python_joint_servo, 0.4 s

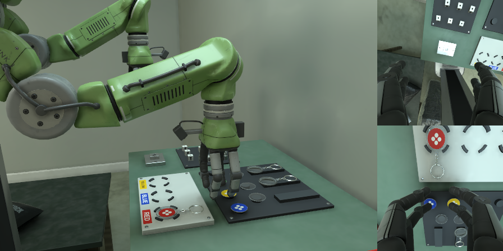R joints 3 -33 54 85 129 136 45, 385 -211 45, -1 0 -100, 15 99 0, 35, tips 19 -26 147, 18 25 147, -18 25 147, -18 -25 147. L joints -10 -67 94 91 105 165 -155, 317 154 192, 0 0 -100, 0 -100 0, 126, tips 18 74 147, 18 -74 147, -18 -74 147, -18 74 147. Torso joints 776. Base. Camera 131 -707 319, 35 90 -25, 93 -37 -3
right.servo_j([0.045, -0.569, 0.941, 1.485, 2.246, 2.379, 0.783])
right.gripper.move(0.035)
right.move_thumb(0.019, -0.026, 0.147)
right.move_index(0.018, 0.025, 0.147)
right.move_middle(-0.018, 0.025, 0.147)
right.move_ring(-0.018, -0.025, 0.147)
left.servo_j([-0.181, -1.167, 1.640, 1.591, 1.833, 2.874, -2.698])
left.gripper.move(0.126)
left.move_thumb(0.018, 0.074, 0.147)
left.move_index(0.018, -0.074, 0.147)
left.move_middle(-0.018, -0.074, 0.147)
left.move_ring(-0.018, 0.074, 0.147)
torso.move(0.776)
base.move(0.000, 0.000, 0.000)

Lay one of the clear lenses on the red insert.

right.servo_j([0.063, -0.242, 0.841, 1.236, 2.283, 2.326, 0.819])
right.move_middle(-0.018, 0.026, 0.147)
right.move_ring(-0.018, -0.026, 0.146)
left.servo_j([-0.181, -1.168, 1.641, 1.590, 1.833, 2.875, -2.698])
